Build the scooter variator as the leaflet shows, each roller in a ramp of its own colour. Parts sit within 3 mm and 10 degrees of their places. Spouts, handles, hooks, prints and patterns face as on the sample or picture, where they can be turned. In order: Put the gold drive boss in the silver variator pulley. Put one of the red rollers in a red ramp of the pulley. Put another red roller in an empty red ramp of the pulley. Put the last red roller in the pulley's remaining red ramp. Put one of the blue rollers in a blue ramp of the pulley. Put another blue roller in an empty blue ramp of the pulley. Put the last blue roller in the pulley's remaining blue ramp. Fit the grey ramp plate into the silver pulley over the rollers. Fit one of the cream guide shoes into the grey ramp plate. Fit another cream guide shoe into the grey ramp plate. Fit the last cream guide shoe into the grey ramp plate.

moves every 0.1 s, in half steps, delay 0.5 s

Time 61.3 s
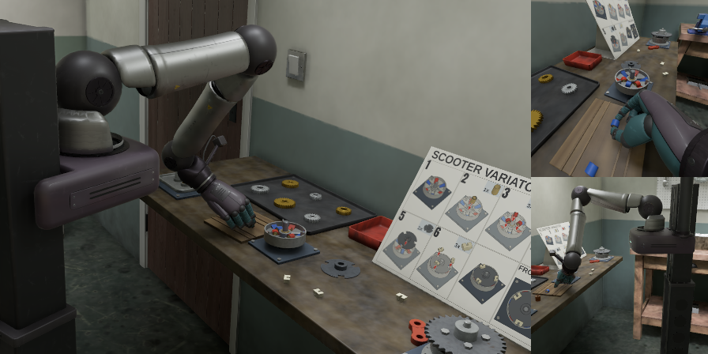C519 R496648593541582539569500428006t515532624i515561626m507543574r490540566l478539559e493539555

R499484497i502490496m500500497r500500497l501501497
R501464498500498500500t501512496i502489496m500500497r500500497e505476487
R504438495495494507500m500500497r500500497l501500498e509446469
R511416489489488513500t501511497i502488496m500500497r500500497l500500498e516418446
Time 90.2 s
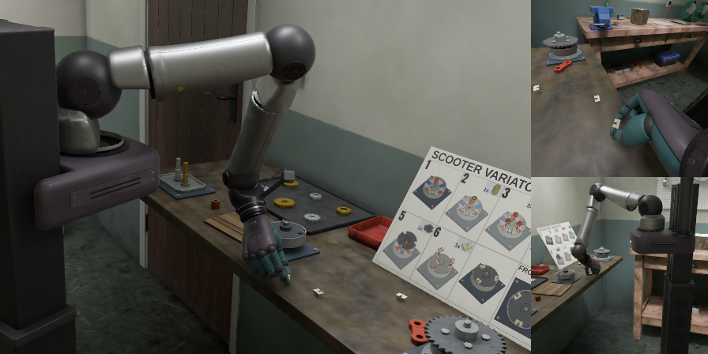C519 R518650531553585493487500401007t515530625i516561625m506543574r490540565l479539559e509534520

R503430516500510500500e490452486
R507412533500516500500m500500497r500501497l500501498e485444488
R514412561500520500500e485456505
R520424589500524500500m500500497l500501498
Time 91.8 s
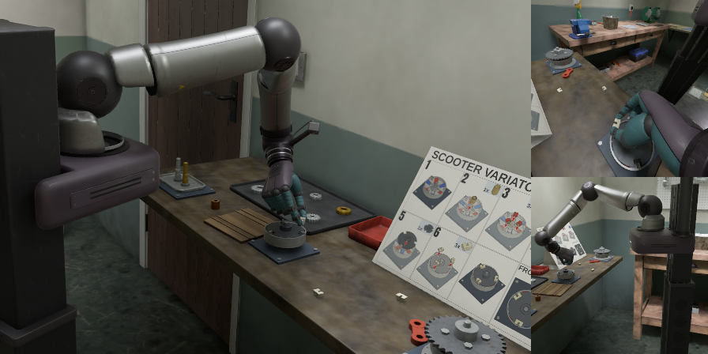C519 R526632565548585477458499409006t516532624i516561625m507545563r490542556l478542551e503533536

hold
hold
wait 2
R499506497501502503500
R499512497500504504500
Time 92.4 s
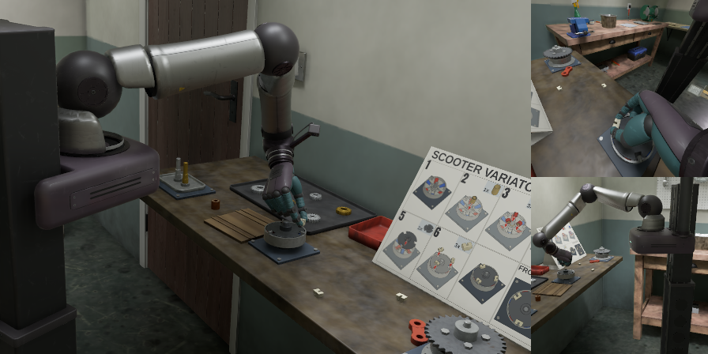C519 R526633567548585477457500410006t516532624i516561625m507545563r490542556l478542551e503535538

R499518497
R498518499499504504500
R498518499
R500516500499502502500
R499512497
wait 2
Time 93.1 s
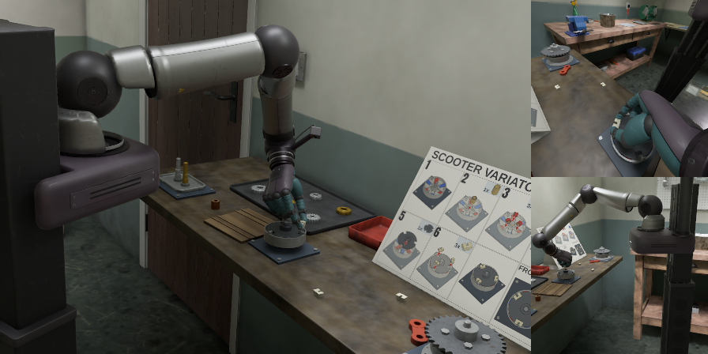C519 R526635566546585476456499410006t516532624i516561625m507545563r490542556l478542551e503537538

hold
Rt502511497i502489497r500501500
Rt500504499i500496499r500501500
Rt500499500i500501500r500499500
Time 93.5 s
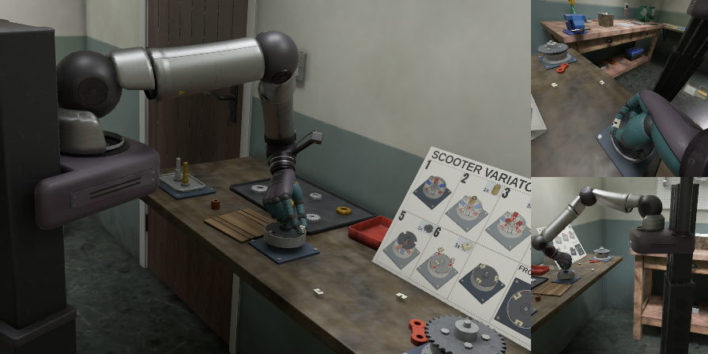C519 R526638567545586475455498411006t516532624i516561625m507545563r490542556l478542551e503539539

Rt500497500i500503500r500499500
Rt500496500i500504500
hold
hold
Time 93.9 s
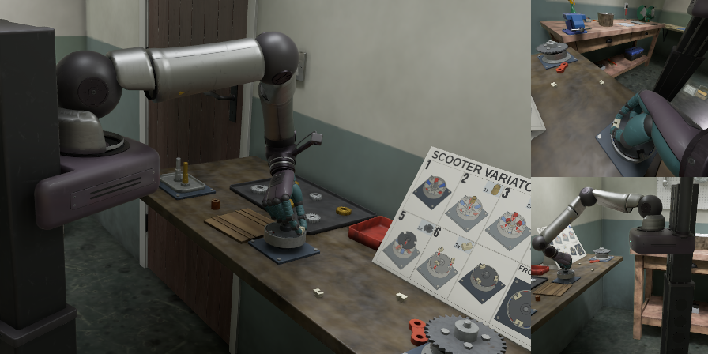C519 R526638566545586475455498411006t516532624i516561626m507545563r490543556l478542551e503540539

Rm500499502r500500502l500499501
R500498500m500499506r500500504l501498503
R498492499m500498507r500499503l501498506
R498486499t499500500m500500507r500499506l500499504
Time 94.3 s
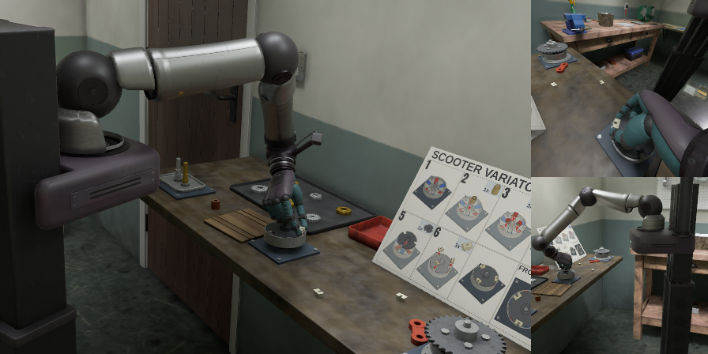C519 R526638566545586475455498411011t516529624i516565626m507545563r490542556l478542551e503540539

R497482501l500500502
R497482501m500500502r500499505l500500502
Rm499500502r500500502
R498492499r500500502
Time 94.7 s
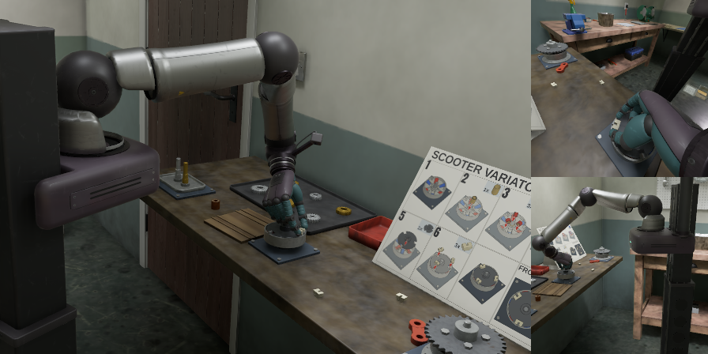C519 R526638566545586475455498411013t516527624i515567626m507544566r490542558l478541553e503540539

Rl501500501
hold
hold
Rl500499501
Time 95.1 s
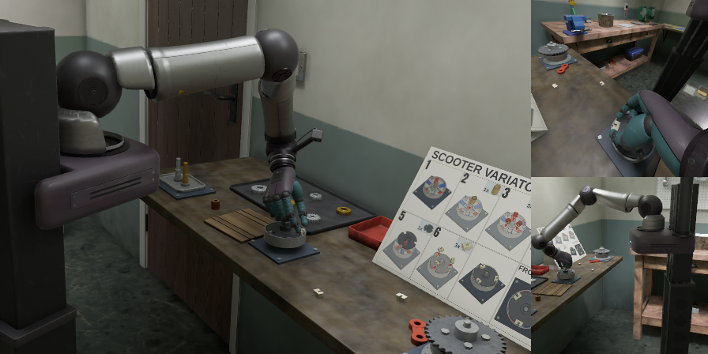C519 R526636567545586475455498411013t515527624i515567626m507543572r490541564l478540557e503538539

Rt500505500i500493499
hold
Ri500494500
Rt500504500i500496500
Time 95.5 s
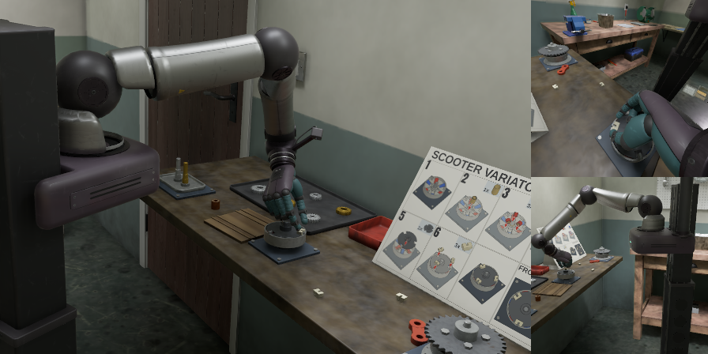C519 R526635567545586475455498411013t515527624i515567626m506543574r490540566l479540559e503538539

Rt500504500
Rt500500499
Rt500504499i501494499m500500499r500500499l501501499
Rt500501500i500499500m501500500l501500500
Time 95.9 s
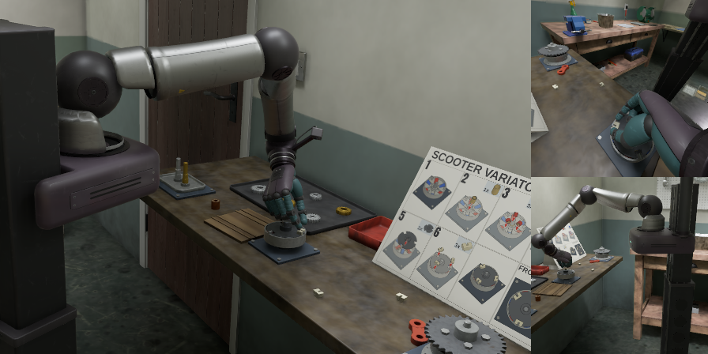C519 R526635567545586475455498411006t515531624i516561625m506543574r490540566l478539560e503538539

Rt501506499i501496498m500500499r500500499l500500499
Rt500500501i500503501
R498500499m500500501r500500501l500500501
R498506499i499504501r500500501
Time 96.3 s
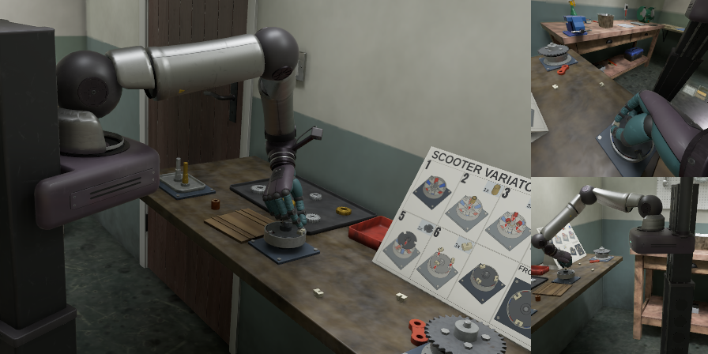C519 R526635567545586475455498411001t515534624i516558625m506543574r490540566l478539560e503538539

R499512497
R499518497
R499518497
hold
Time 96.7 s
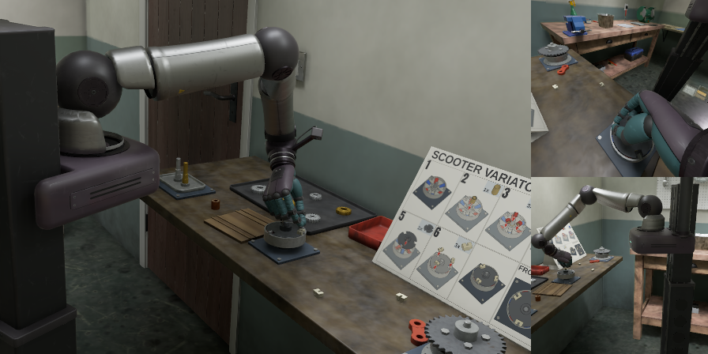C519 R526635567545586475455498411000t516538623i517554624m506543573r490540566l478539559e503538539

hold
hold
Rt499500500
R498502499t499491500i499510501
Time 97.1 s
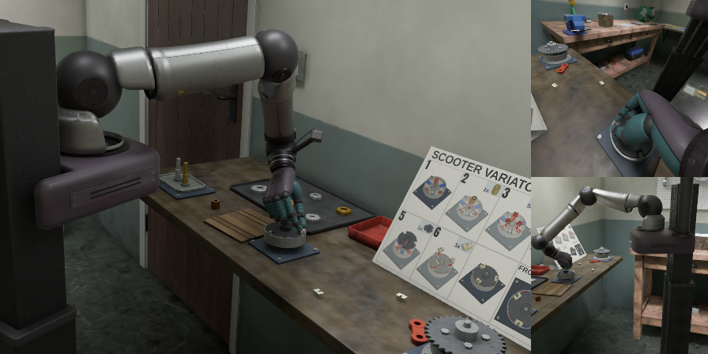C519 R526637567545586475455498411000t515536625i516558625m506543574r490540567l479539560e503539539

R498490499t498486499i498516500
R500474496500498500500t498485499i498517500e503484486
R504452489500492500500t500494500i499510500
R515440476501484498500t501500500i500500501
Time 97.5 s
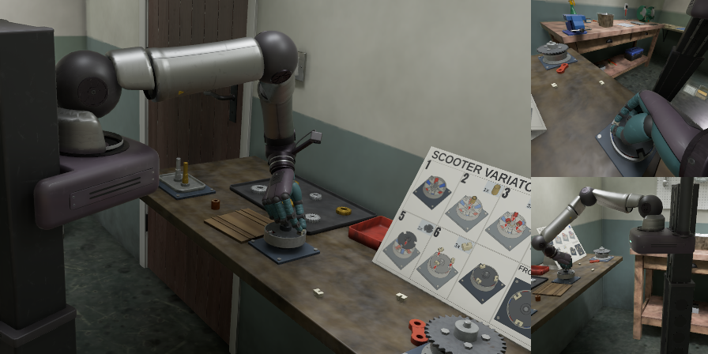C519 R526637567545586475455498411000t516536625i516557625m506543574r490540567l479539560e503539539

R534438455501472498500i500496500
R553444432501462498500
R564456415499454497500
R571468407500450496500i500499500
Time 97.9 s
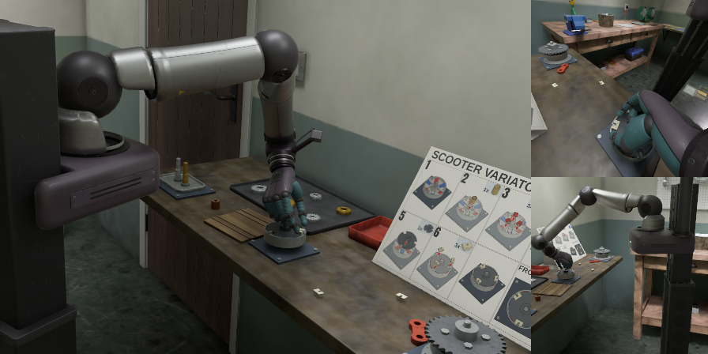C519 R526636567545586475455498411018t514524624i515571625m506543574r490540567l479539560e503539539

R572478405500448496500
R572486405501448496500e500446410
R571492407501448498500e498454409
R570498409501448498500
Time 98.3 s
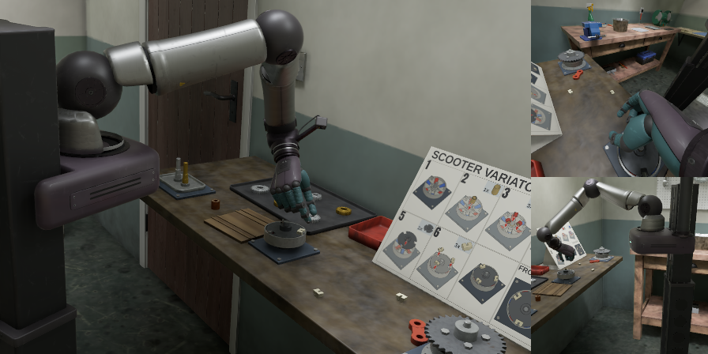C519 R532627560549585483469499405018t515524624i515570625m506543574r490540567l479539560e504529532

R570502411501446496500
R570508411501446496500
R568516410501446496500
R568526410501448496500e496496413
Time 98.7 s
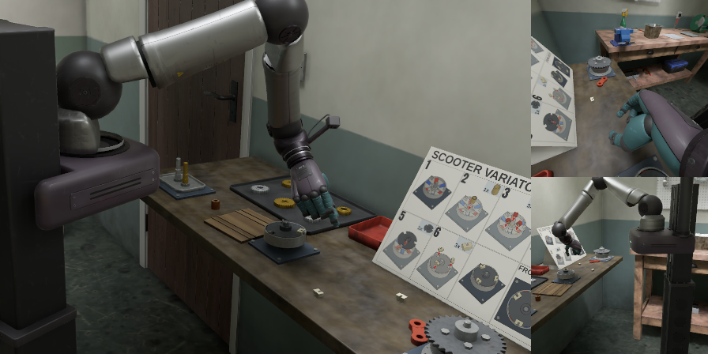C519 R544623546554584498497499400018t515524624i515570625m506543574r490540567l479539560e504518519

R567540412501448496500e501514411
R562558419501448498500e507534413
R553576432503452499500
R539584448503458499500
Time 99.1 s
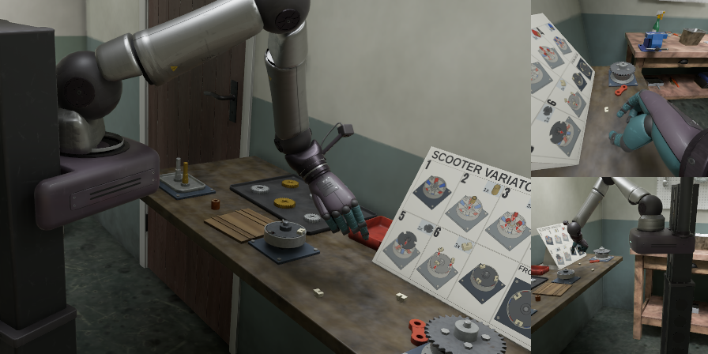C519 R556624533553583514526500403018t515524624i515570625m506543574r490540567l479539560e503512505

R523576468503468499500
R509560482501476498500
R503536493
R500518496501494498500
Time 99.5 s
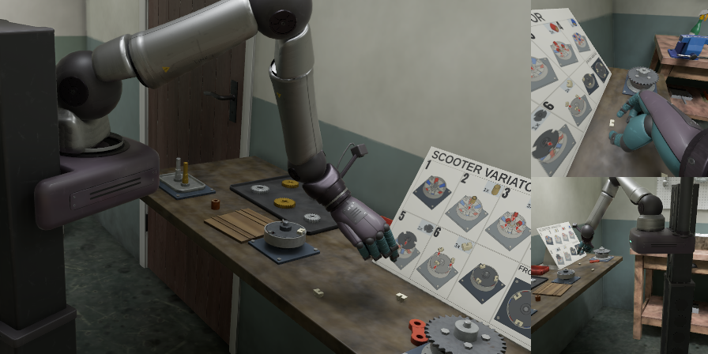C519 R566631520548583529552500414018t515524624i515570625m506543574r490540567l479539560e503513491

hold
hold
hold
R497498501
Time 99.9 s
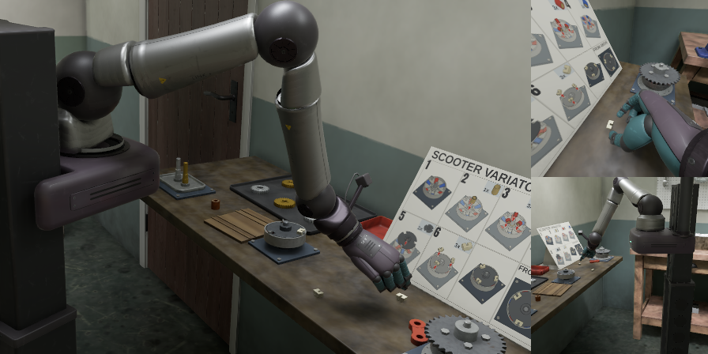C519 R570641516543582537565501424018t515524624i515570625m506543574r490540567l479539560e505522483

hold
hold
hold
R507502505
R516510508
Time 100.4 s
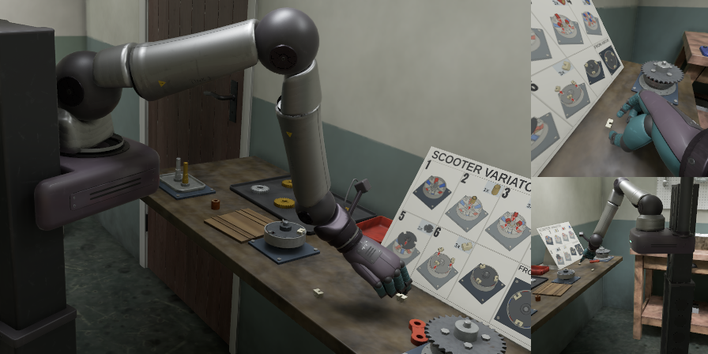C519 R570644515542582539567500426018t515524624i515570625m506543574r490540567l479539560e506525481

R524520511
R526528512
R518530509
R509528505
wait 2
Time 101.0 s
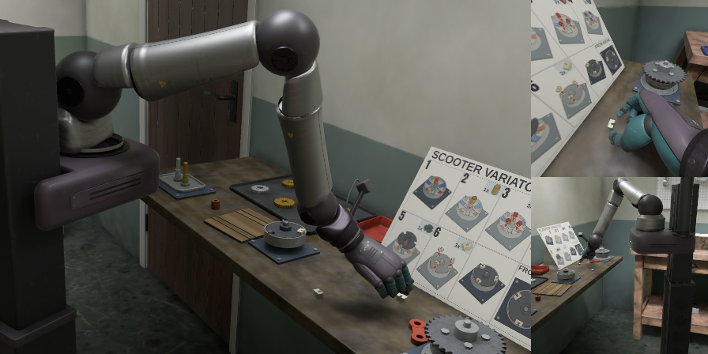C519 R571644516542582539567500426018t515524624i515570625m506543574r490540567l479539560e506526482

hold
hold
Rt500503500i500495500
hold
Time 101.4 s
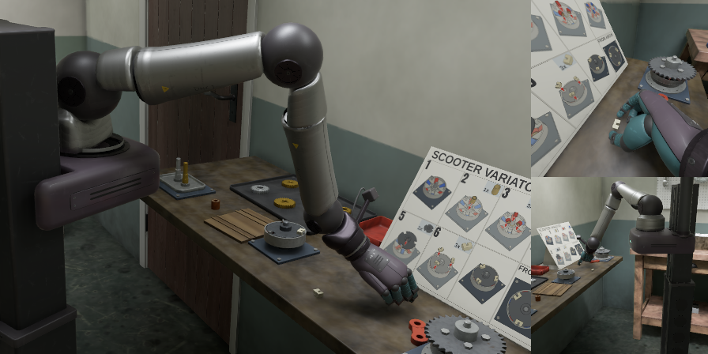C519 R575649517542582539567501426018t515524624i515570625m506543574r490540567l479539560e508530484

Rt500503500i500495500
Rt500503500i500495500
Ri501495500
Rt500503500i501495500
Rt500503500i501495500
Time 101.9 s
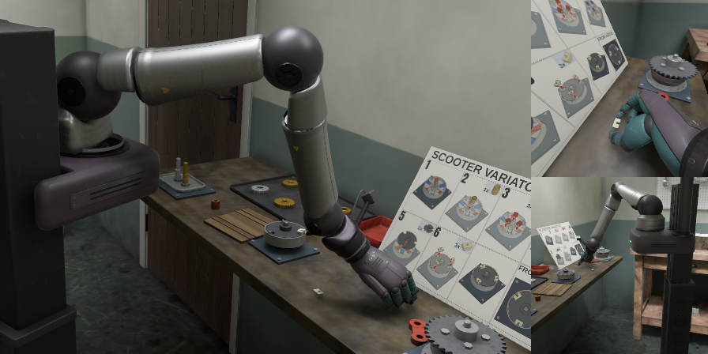C519 R575650517542582539567500426015t515525624i515567625m506543574r490540567l479539560e508532484

Rt500501500i500497499
Rt501506498i501493497m500500498r500500498l500500498
Rt501512496i502488495m500500497r500500497l501500497
Rt501514496i502488496m500500497r500500497
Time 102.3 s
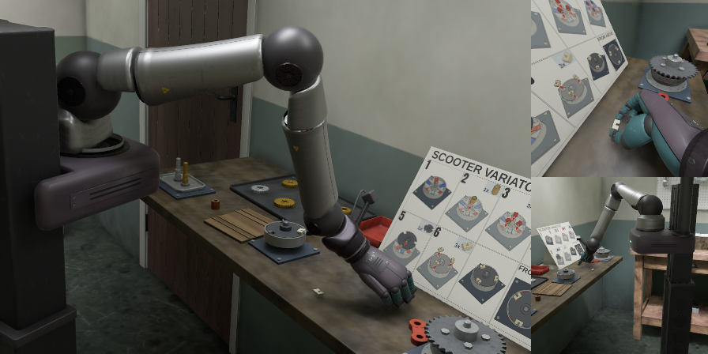C519 R575650517542582539567500426009t515528624i516562626m506543574r490540567l479539560e508532484

R498486499m500500497r500500497l501501497
R497472501m500500497r500500497
R495450502m500500497r500500497l501500498
R489434507500502500500i502488496m500500497r500500497l500500498e483442500
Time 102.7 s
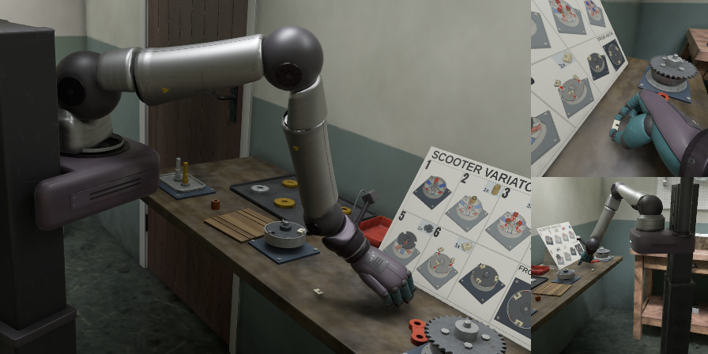C519 R575650517542582539567500426008t515528624i516559625m506543574r490540566l478539559e508532484

R475414516500504500500e475424504
R457400529m500500497r500501497l500500498
R434402546500504500500
R414412559500506500500t502513497m500500497r500501498l500501498
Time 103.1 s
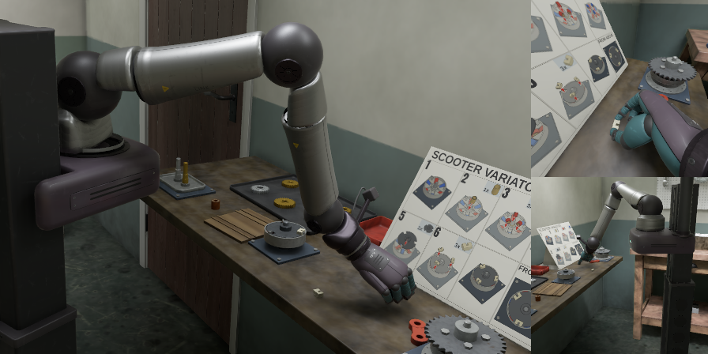C519 R575649517542582539567500426007t515530624i516559625m506544570r490540562l479540556e508530484

R397434570500506500500
R388452578500506500500e482454549
R383468580500506500500m500501499r499501499l500501499e491474552
R382480582500506500500e499488559
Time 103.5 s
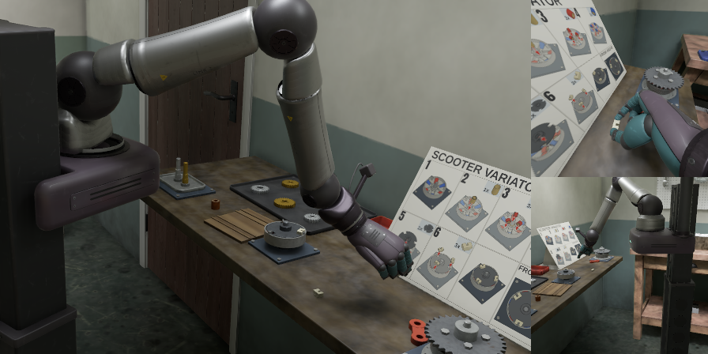C519 R571635520543582538566500425007t515530624i517559625m507544566r490541558l479540553e505520485

R381488584500506500500e504500568
R381494584500506500500r500501499e506508575
R379500585500506500500e510520583
R379504583500506500500e509528589
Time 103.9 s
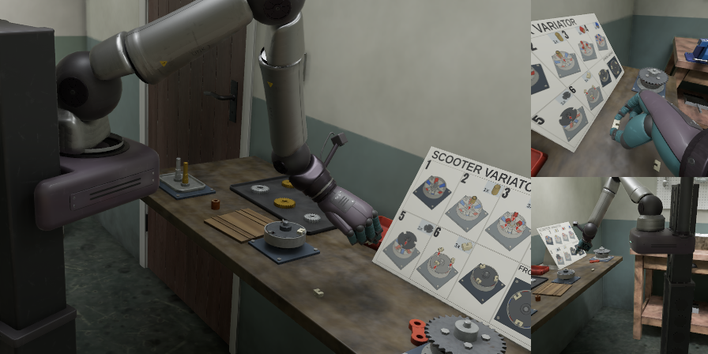C519 R556625531544582537563500423007t515530624i517559625m507544564r490541557l478541551e500508491

R379512583500506500500e508540597
R384518581500506500500e507550601
R394532571e508560599
R412540559500504500500e506566592
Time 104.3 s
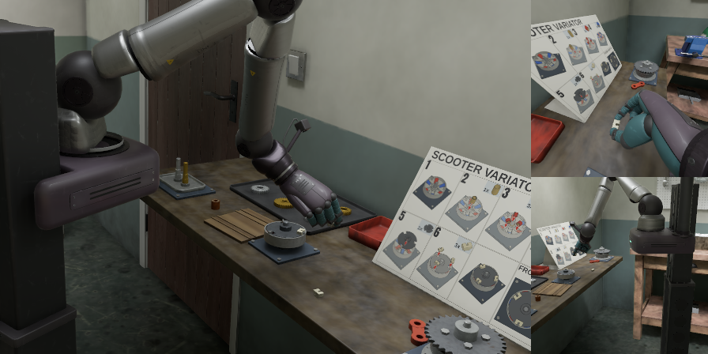C519 R538623544546582535561500420007t515530624i517559625m507545563r490542556l478542551e500507501

R438544541e506562570
R463542525
R483530511500502500500
hold
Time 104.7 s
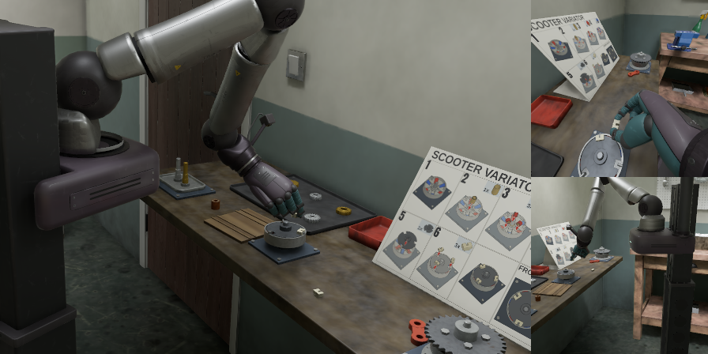C519 R521624556547582534558500419007t515530624i517559625m507545563r490543556l478542551e502512516

hold
hold
hold
hold
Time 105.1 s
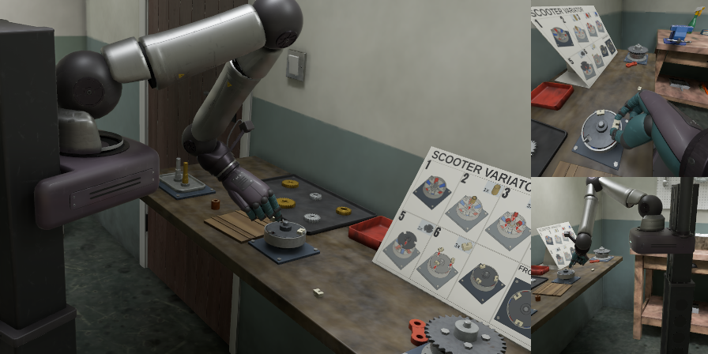C519 R510631564547582533557500418007t515530624i517559625m507545563r490543556l478542551e503521528

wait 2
R500504496502502501500
R500512494502506501500
R501518492501508503500
R502520494501508503500
R500520496
R499520497
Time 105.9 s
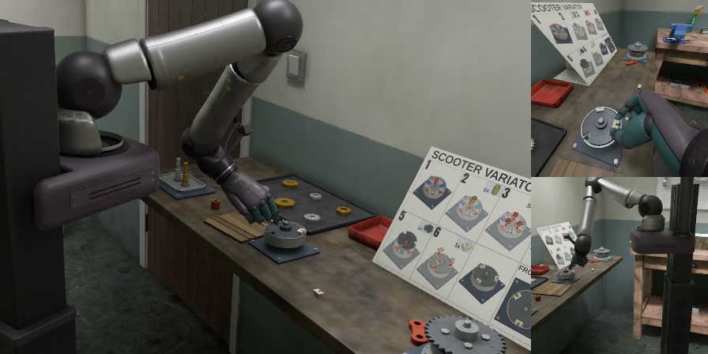C519 R509633565547582532556500417007t515530624i517559625m507545563r490543556l478542551e503524530

Rt503513496
hold
hold
hold
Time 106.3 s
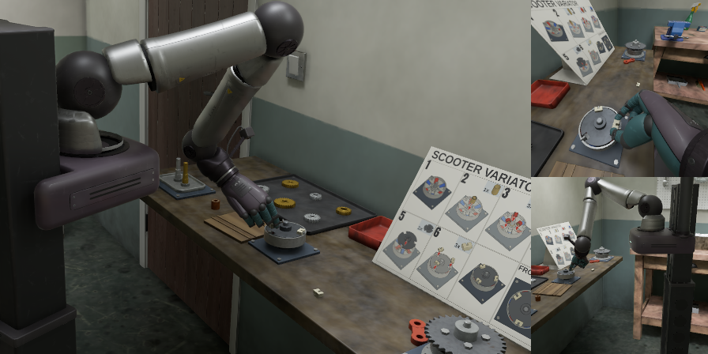C519 R510635564548582531553501416007t515530624i517559625m507545563r490543556l478542551e504526530

hold
Rt500506498i500494498
Rt499500500i500499500
Rt500498500i500502500
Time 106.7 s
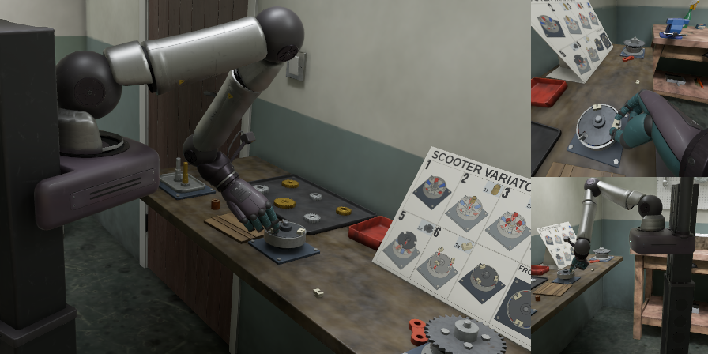C519 R510638564548582531552502415007t517530624i517560625m507545563r490543556l478542551e504528530

Rt500497500i500503500
hold
Ri500502500
Rt500501500i500503500m500498503r500500503l500499504
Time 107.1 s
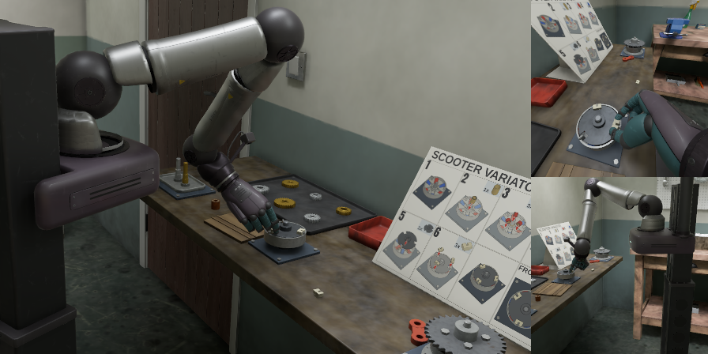C519 R510638564548582531552502415007t517530624i516560625m507545563r490543556l478542551e504528531

Rt499500500i499503500m500498507r500499503l500499503
R498496499m500499509r500498507l501498505
R500490500m500500505r500499504l500500503
R500484500m499501504r500500504l500500503
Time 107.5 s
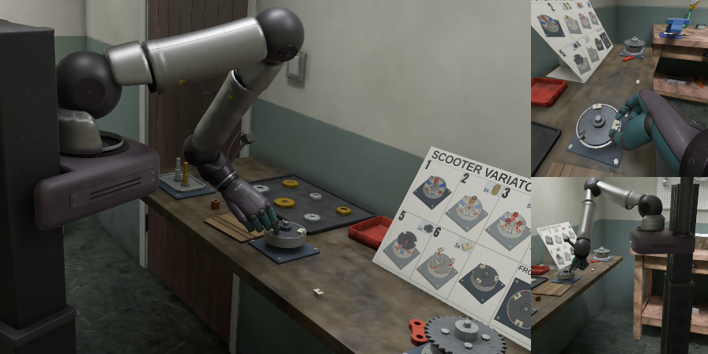C519 R510638564548582531552502415012t517527624i516563625m507545563r490543556l478542551e504528531

R499482502r500500502l500500502
R499484502r500500502
Rm500500501r500500502l501500501
Rl501500501
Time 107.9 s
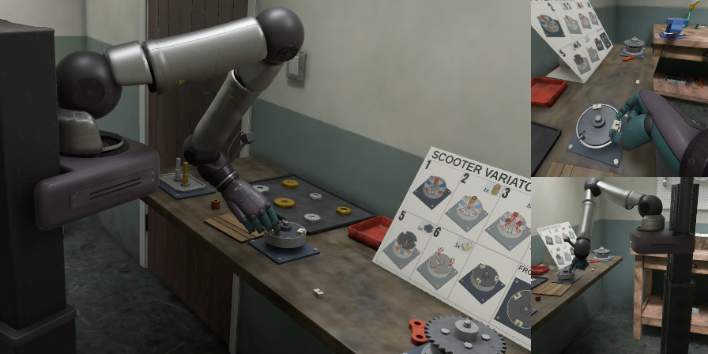C519 R510638564548582531552502415013t516527624i515566626m507543571r490541561l478540555e504528531

Rr500499501
Rr500499501l500500501
Rl500499501
hold
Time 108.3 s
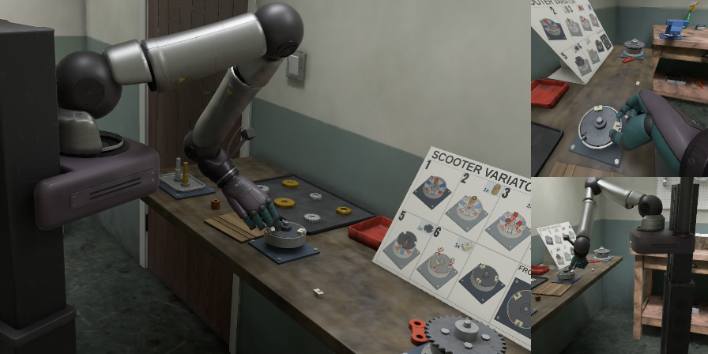C519 R510635564548582531553502415013t516527624i515567626m506543573r490541564l478540558e503526530

Rt499509501i500495500
hold
Rt499504500i500494500
Rt500502499i500497499
Rt501506498i501493498m500500499r500500499l501500499
Rt500502500i500497500m500500501r500501500l501500500
Rt500502499i500497499m500501500
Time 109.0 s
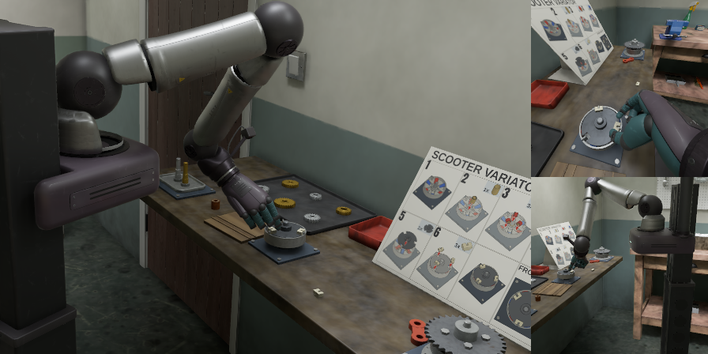C519 R510635564548582531552502415013t516527624i515566626m506543574r490540566l478539559e503525530

Rt500507498i501493498m500500498r500500498l500501498
R498502499t500501500i500499500m500501500r500499500l500501500
R498508499t500504499i500496499m500500499r500500499l500500499
R498514499t501508497i501492497m500500497r500500497l500500498
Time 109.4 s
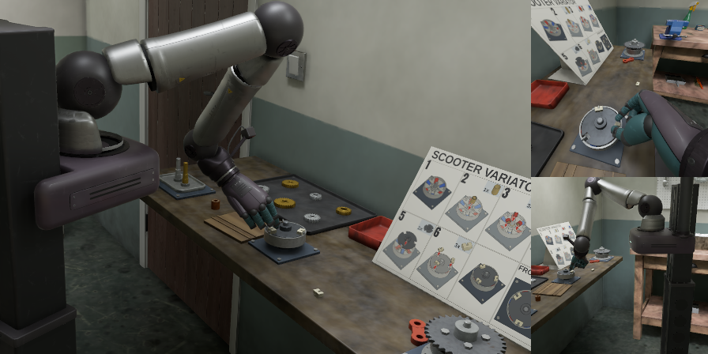C519 R510635564548582531552502415000t515536624i516559625m506543574r490540566l479539559e503525530

R498518499t500496501i499504501m500500501r500500501l500499501
R499516497l500500502
Rr500500502l500500502
Rt498494502i499504502
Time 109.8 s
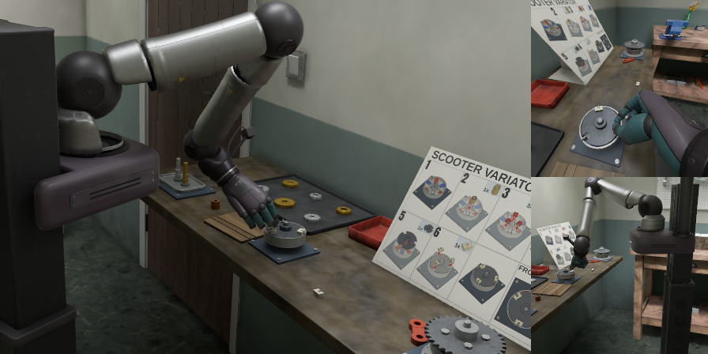C519 R510635564548582531552502415000t515540623i517554624m506544573r490540565l479540558e503525530

Rt498495502
Rt499501500i500499500m500500499
Rt499504499i500497499m500500497r500500497l501500497
Rt499502499i500499499
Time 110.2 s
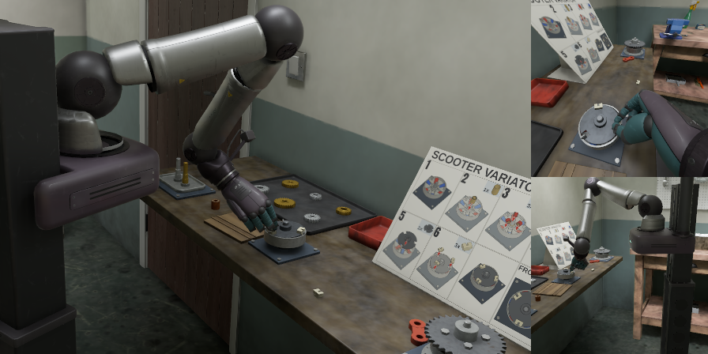C519 R510637565548582531553502415000t516540623i516554624m506544573r490540565l479539559e504527531

R500502500t499500500i500501500l501500498
R500490500t498493501i499507501m500500501r500500501l500500501
R502474494t498486501i499513501m500500502r500500502
R506456485t498485501i498515501m500500502l500500502e498462471
R513448460m500500502r500500502l500500502e500450449
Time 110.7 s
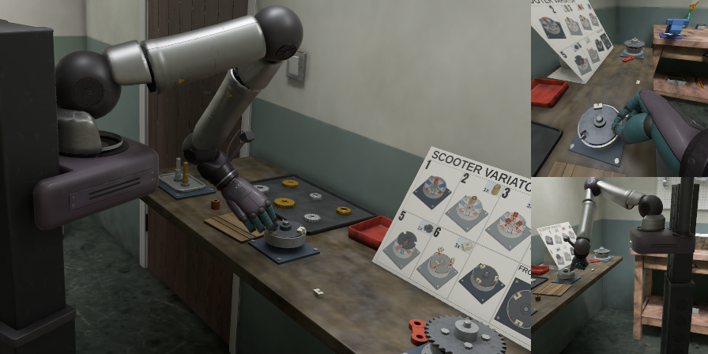C519 R510637564548582531553502415000t517540623i517553624m506544573r490540565l479539559e504527531

R525452428499502502500
R538464399497504501500
R546476378
R547488368497504501500
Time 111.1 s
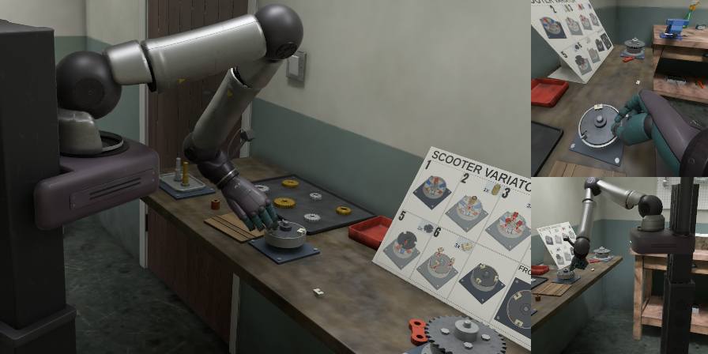C519 R510637565548582531553502415000t516537623i516556624m506544572r490540564l479539557e503526531

R549496363497504503500e492462395
R549510363497506503500e496478398
R549528364e500498404
R542548381497504501500e509522424
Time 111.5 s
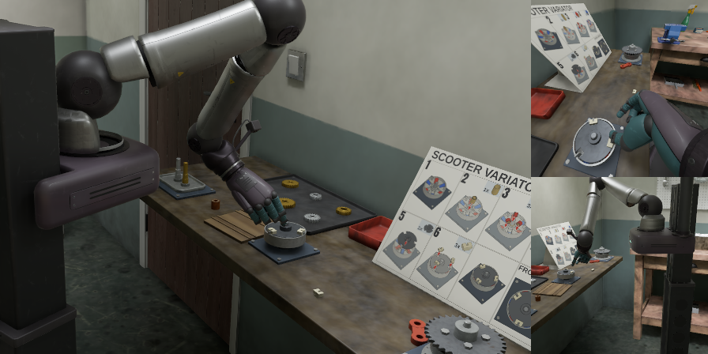C519 R513629556547583530552502414016t515525624i515569625m506544574r490540566l479539559e503518521

R531568405497504501500e520548446
R520572435
R510566463
R505548481
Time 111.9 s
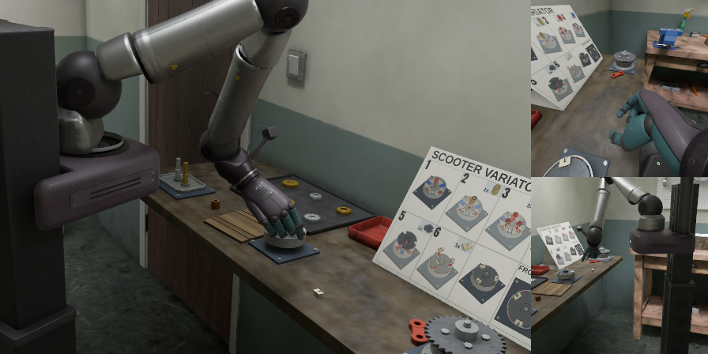C519 R521628535547584528550501413017t515525624i515569625m506544574r490540566l479539560e503511505

hold
R499512497
hold
hold
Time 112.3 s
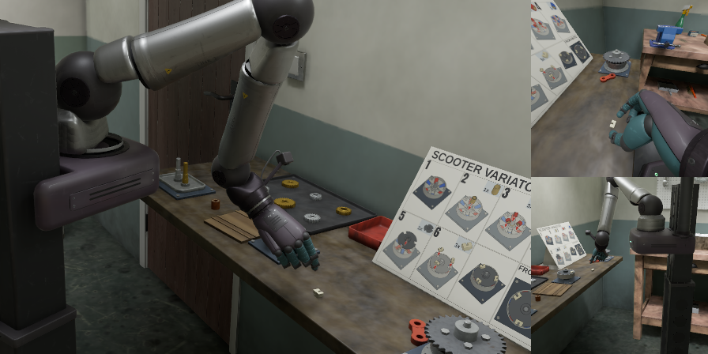C519 R527637519547584526548501412017t515525624i515569625m506544574r490540566l479539560e505517495

hold
hold
hold
hold
